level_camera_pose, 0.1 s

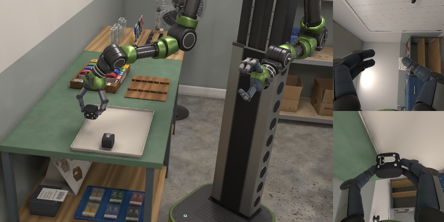R -249 753 1499, -8 95 -29, 97 1 -23, 48, tips 0 -33 145, 12 33 147, -12 32 147. L 281 496 1268, -68 -16 -71, -3 98 -20, 55, tips 0 37 135, 12 -35 135, -12 -36 136. Base. Camera 845, 3 44 90, 100 -7 0
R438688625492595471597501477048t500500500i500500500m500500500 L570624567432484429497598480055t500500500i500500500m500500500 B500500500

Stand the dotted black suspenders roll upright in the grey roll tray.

R439683626499600504600501508034t500514497i500489498m500490498
